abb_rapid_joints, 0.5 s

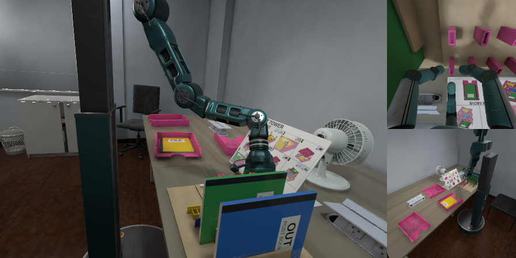R joints 39 24 61 -33 -71 -90, 429 -336 837, 21 0 -98, 47 88 10, 36, tips 0 -26 153, 23 13 152, -23 13 152. Torso joints 789. Base. Camera 29 -840 1211, 27 92 -27, 96 -26 7
MoveAbsJ [39.5,24.4,60.8,-33.4,-71.4,-90.2], vmax, fine, tool0;
g_MoveTo 36.2;
Set_thumb [0.0,-25.9,152.6];
Set_index [22.9,13.2,152.3];
Set_middle [-23.4,13.5,152.2];
Set_torso [788.8];
Set_base [0.0,0.0,0.0];

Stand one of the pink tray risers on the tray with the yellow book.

MoveAbsJ [38.8,27.9,47.9,-35.7,-64.1,-83.8], vmax, fine, tool0;
g_MoveTo 36.6;
Set_thumb [0.0,-25.8,152.4];
Set_index [22.7,13.2,152.2];
Set_middle [-23.2,13.3,152.1];
Set_base [-0.1,0.0,0.0];
